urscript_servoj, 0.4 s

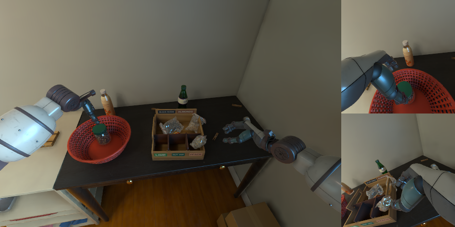R joints 38 58 -47 106 60 -22 66, 675 -195 943, 12 81 -58, 99 -17 -2, 50, tips 21 23 153, 30 93 155, 6 93 155. L joints 30 57 -17 102 32 -73 68, 696 511 965, 15 -17 -97, -75 -67 0, 100, tips 21 2 154, 30 -118 155, 5 -118 154. Torso joints 547. Base. Head 8 42. Camera 140 11 1533, 74 10 -67, 14 -99 0
servoj([0.6640, 1.0193, -0.8140, 1.8511, 1.0502, -0.3825, 1.1473]) # right
rq_move(148) # right
set_thumb([0.021, 0.023, 0.153]) # right
set_index([0.030, 0.093, 0.155]) # right
set_middle([0.006, 0.093, 0.155]) # right
servoj([0.5260, 0.9885, -0.2884, 1.7859, 0.5652, -1.2692, 1.1798]) # left
rq_move(41) # left
set_thumb([0.021, 0.002, 0.154]) # left
set_index([0.030, -0.118, 0.155]) # left
set_middle([0.005, -0.118, 0.154]) # left
set_torso([0.547])
set_base([0.000, 0.000, 0.0000])
set_head([0.1400, 0.7318])

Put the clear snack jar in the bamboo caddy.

servoj([0.6645, 1.0196, -0.8142, 1.8511, 1.0515, -0.3819, 1.1466]) # right
set_thumb([0.022, 0.022, 0.153]) # right
servoj([0.5246, 0.9775, -0.3085, 1.7662, 0.5346, -1.2668, 1.1717]) # left
set_thumb([0.021, 0.002, 0.153]) # left
set_base([0.000, 0.000, 0.0001])
